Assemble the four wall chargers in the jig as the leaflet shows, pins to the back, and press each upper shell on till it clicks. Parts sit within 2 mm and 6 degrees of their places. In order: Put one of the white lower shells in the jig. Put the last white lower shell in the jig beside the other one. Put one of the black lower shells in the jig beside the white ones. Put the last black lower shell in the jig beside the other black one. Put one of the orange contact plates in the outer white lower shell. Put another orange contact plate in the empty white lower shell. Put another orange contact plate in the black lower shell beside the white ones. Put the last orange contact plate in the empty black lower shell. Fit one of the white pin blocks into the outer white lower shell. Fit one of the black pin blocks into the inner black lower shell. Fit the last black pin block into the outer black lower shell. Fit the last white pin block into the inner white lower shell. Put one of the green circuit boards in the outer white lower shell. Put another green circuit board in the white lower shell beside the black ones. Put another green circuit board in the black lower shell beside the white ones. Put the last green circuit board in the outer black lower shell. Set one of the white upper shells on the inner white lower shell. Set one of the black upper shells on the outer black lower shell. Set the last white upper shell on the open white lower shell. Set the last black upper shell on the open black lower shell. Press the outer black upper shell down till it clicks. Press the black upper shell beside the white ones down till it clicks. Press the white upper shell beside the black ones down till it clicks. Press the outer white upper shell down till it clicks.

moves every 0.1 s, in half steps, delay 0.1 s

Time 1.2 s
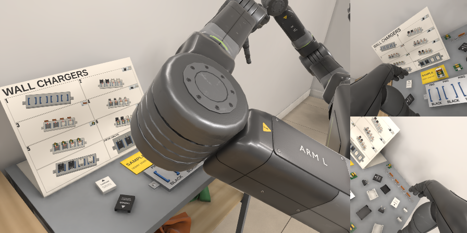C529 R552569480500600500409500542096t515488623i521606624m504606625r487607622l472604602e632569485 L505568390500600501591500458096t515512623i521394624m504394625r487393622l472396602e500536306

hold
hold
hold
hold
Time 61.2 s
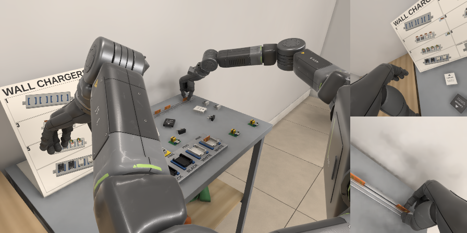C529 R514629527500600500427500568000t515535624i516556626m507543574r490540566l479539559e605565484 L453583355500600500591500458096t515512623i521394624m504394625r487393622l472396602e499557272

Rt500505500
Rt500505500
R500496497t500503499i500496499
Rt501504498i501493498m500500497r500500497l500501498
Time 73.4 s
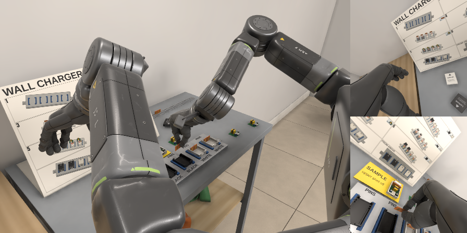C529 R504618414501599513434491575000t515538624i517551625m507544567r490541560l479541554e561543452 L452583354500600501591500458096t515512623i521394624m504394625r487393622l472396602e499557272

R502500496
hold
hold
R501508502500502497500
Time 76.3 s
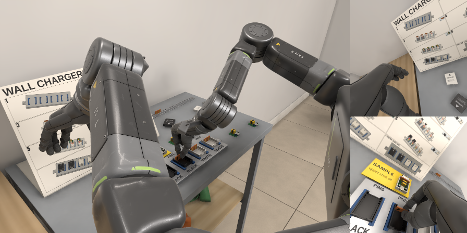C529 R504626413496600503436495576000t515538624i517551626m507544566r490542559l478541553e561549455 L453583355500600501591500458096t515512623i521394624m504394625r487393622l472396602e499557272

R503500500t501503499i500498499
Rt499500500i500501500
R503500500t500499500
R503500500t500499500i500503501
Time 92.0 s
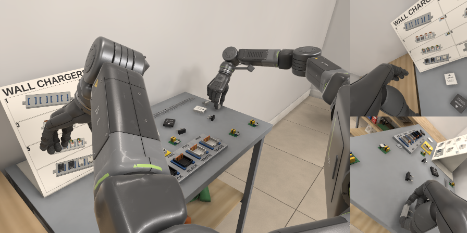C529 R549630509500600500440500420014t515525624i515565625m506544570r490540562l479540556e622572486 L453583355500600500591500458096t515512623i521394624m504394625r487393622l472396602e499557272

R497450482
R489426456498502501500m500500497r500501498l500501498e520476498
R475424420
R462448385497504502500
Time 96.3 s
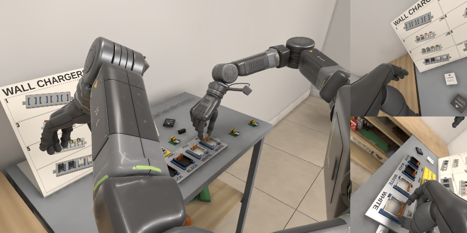C529 R526625439500600500431500428015t515525625i515565625m507545564r490542557l478542552e612563485 L453583355500600500591500458096t515512623i521394624m504394625r487393622l472396602e498557272

Ri500501500
Rt500499500i500502500
Rt500498500i500503500
R502494499t500497500i500503500
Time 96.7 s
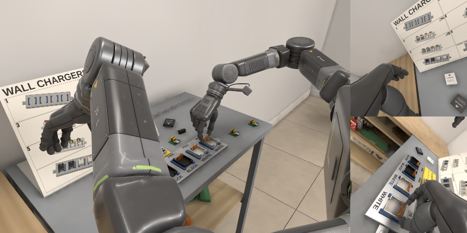C529 R526626439500600500431500428018t515523625i515567625m507545564r490542557l478542552e612564485 L453583355500600500591500458096t515512623i521394624m504394625r487393622l472396602e498557272

R502480499t500492500i500509500m500500502r500500502l500500502
R503466505t500488500i500513500m500500506r500500504l500500503
R515458541500492500500i500512500r500499503l501498505e523492501
R529462585500484500500t500495500m500500506l500499503e538502502
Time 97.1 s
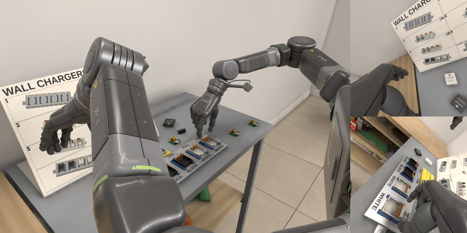C529 R527621441500600500432500427035t515512625i515580626m507544569r490541561l478541556e614563485 L453583355500600500591500458096t515512623i521394624m504394625r487393622l472396602e498557272

R538472623500474500500m500499505r500500502e541512503
R544488638500468500500r500500502l500500502e531520502
R545498642500466500500e514516502
R543506636502468499500r500500502e498512501
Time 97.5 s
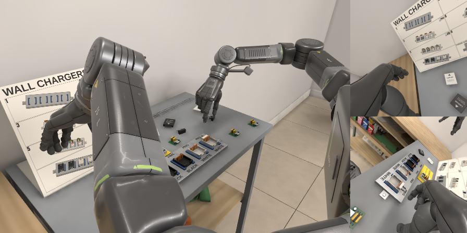C529 R535618467499600500447499415037t515511625i515582626m507543574r490541563l478540558e621565485 L453583355500600500591500458096t515512623i521394624m504394625r487393622l472396602e499557272

R534518611502474499500r500500502l500499501e488510501
R526526578502482499500
R513522540r500500502l501499501
R506510515r500499501
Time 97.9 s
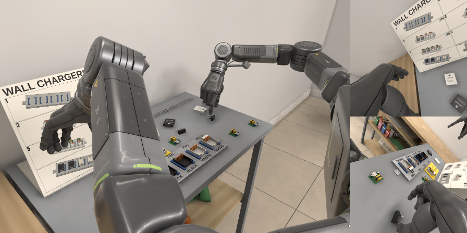C529 R540622484500600499458499409037t515511625i515582626m507543574r490541565l478539560e620567486 L453583355500600500591500458096t515512623i521394624m504394625r487393622l472396602e499557272

hold
hold
hold
hold
R502498496
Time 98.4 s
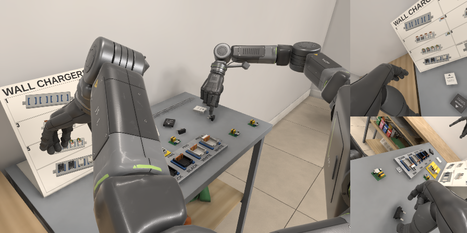C529 R540622484500600500458500409037t515511625i515582626m507543574r490540566l479539560e619567486 L453583355500600500591500458096t515512623i521394624m504394625r487393622l472396602e499557272

hold
hold
hold
R502520499500498500500t500502500i500498500
R503542498t500504500i500495500
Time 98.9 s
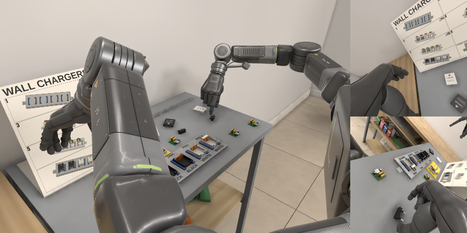C529 R540622484500600500458500409037t515511625i515582626m507543574r490540566l479539560e620568486 L453583355500600500591500458096t515512623i521394624m504394625r487393622l472396602e499557272

R502546496
R500532497t500504500i500495500
R500514497t500504500i500495500
Rt500504500i500495500
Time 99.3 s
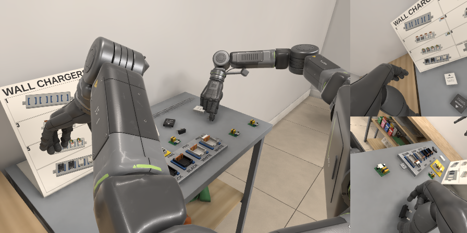C529 R540630484500600500459500409031t515515625i515577626m507543574r490540566l479539560e619570486 L453583355500600500591500458096t515512623i521394624m504394625r487393622l472396602e499557272

Rt500504500i500494500
Rt500505500i500494500
Rt500505500i500494500
Rt500505500i500494500
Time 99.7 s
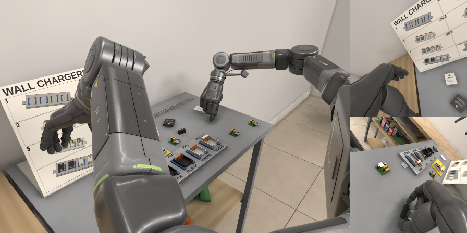C529 R540631484500600500459500409022t515519625i515570626m507543574r490540566l479539560e619570486 L453583355500600500591500458096t515512623i521394624m504394625r487393622l472396602e499557272

Rt500506500i500494500
Rt500506500i500494500
Rt500503499i500497499
R502498499t500507498i501493498m500500498r500500499l500500498
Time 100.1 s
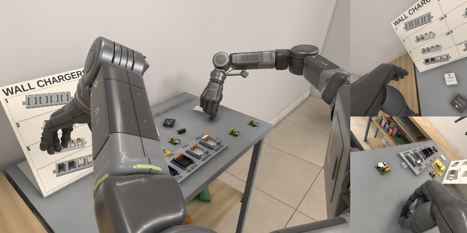C529 R540631484500600500459500409015t515524625i515566626m507543574r490540566l479539560e619570486 L453583355500600500591500458096t515512623i521394624m504394625r487393622l472396602e499557272

Rt500508498i501492497m500500497r500500497l500500497
Rt500509498i501491498m500500497
Rt501509498m500500497r500500497l501500497
Rm500500497r500500497
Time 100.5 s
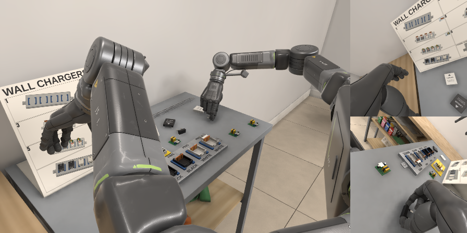C529 R540631484500600500459500409014t515525625i515565626m507544571r491540563l479539557e619570486 L453583355500600500591500458096t515512623i521394624m504394625r487393622l472396602e499557272

R500492497m500500497l501501498
R500478497m500500497r500500497l500500498
R497458492
R488434472498504501500m500500497r499501498l500501498e499474498
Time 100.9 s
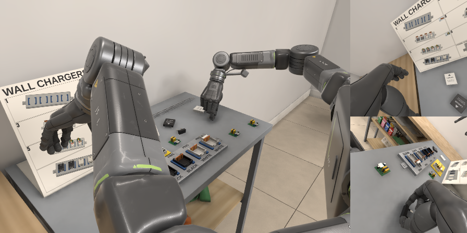C529 R540629484500600500459500409014t515525624i515565626m507544568r491540560l479539555e619570486 L453583355500600500591500458096t515512623i521394624m504394625r487393622l472396602e499557272

R472426444498508501500e493470497
R455442412497512502500
R440470388497514502500m500501499r500501499l500501499
R435490377494516502500
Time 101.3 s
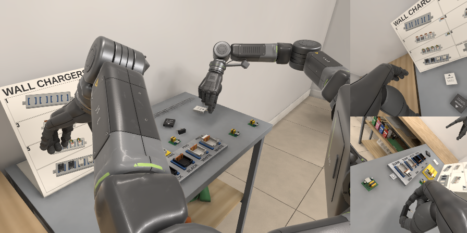C529 R535618475499600499455499411014t515525624i515565626m507544565r490541558l479540553e618565485 L453583355500600500591500458096t515512623i521394624m504394625r487393622l472396602e499557272

R435496374494518502500e458486496
R435498374495518503500e448482493
R435496374495518506500e440476488
R434498373495518506500e430478484
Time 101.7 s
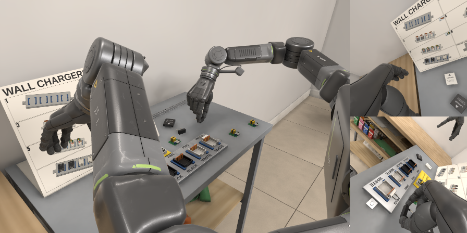C529 R522616451498600496445496416015t515525624i515565626m507545564r490541557l479541552e610563485 L453583355500600500591500458096t515512623i521394624m504394625r487393622l472396602e499557272

R435498374495518506500e419472476
R436500376495516503500e412470469
R441502385496514505500e416470464
R452508404498510504500e427478466
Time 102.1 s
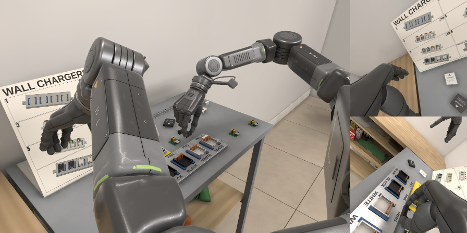C529 R508617424495600493436491424015t515525624i515565626m507545564r490541557l479541552e591556479 L453583355500600500591500458096t515512623i521394624m504394625r487393622l472396602e498557272

R467512433e446482472
R484510467e468494483
R495502489500502503500
hold
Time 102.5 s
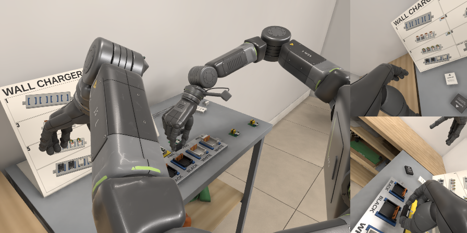C529 R502619412494600493433490426015t515525624i515565626m507545564r490541557l479541552e584554475 L453583355500600500591500458096t515512623i521394624m504394625r487393622l472396602e499557272

hold
hold
hold
hold
hold
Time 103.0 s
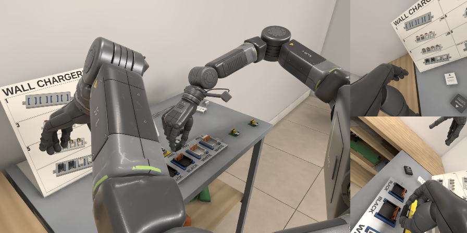C529 R502619412493599492433490427015t515525624i515565626m507545564r490541557l479541552e584554475 L453583355500600500591500458096t515512623i521394624m504394625r487393622l472396602e499557272

R504498502
hold
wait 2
R500510500496500498500
R499522498495500496500
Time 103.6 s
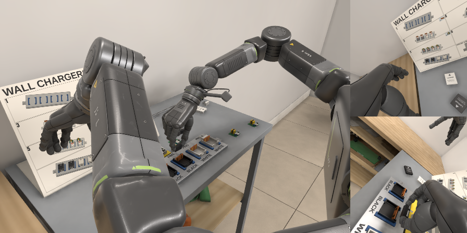C529 R502619413493599492433489427015t515525624i515565626m507545564r490541557l479541552e584554475 L453583355500600500591500458096t515512623i521394624m504394625r487393622l472396602e499557272

R502528499
R502520499
R503514500
R503508500
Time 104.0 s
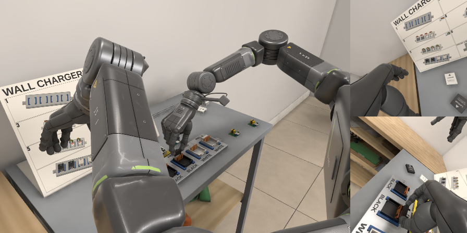C529 R502623413495599490433489427015t515525624i515565626m507545564r490541557l479541552e583557475 L453583355500600500591500458096t515512623i521394624m504394625r487393622l472396602e499557272

hold
R503500500502500499500
R502500499509500491500
R499500496515500487500
